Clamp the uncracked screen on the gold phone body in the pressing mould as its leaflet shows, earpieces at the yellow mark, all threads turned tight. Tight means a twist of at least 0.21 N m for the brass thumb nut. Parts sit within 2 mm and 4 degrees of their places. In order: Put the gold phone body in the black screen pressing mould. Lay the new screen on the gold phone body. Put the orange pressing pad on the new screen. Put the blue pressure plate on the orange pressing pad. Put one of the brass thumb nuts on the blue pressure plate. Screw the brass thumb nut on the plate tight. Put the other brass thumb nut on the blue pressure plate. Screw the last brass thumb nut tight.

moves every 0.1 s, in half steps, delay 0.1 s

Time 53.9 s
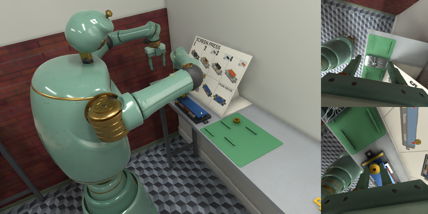C535 R510652487500600500600500503027e514588416 L477631542500600500590500544071e407587555

R500498500500614500500
R500498500498614501500
R500498500498614501500
R500498500500616500500
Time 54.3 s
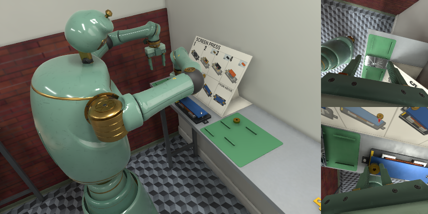C535 R510652487500600500570500429027e514592416 L477631542500600500590500544071e407587555

R501498502500616500500
R501498502498614501500
R502498499500614500500e500524500
R502498499500612500500
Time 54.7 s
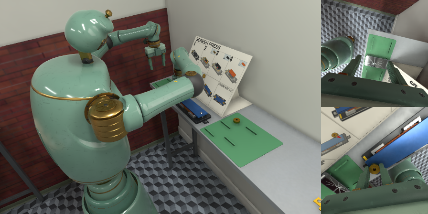C535 R510652487500600500493500400027e514595416 L477631542500600500590500544071e407587555

R502498499498614501500
R502498499498614501500
R502496499498616501500
R502496499498616501500
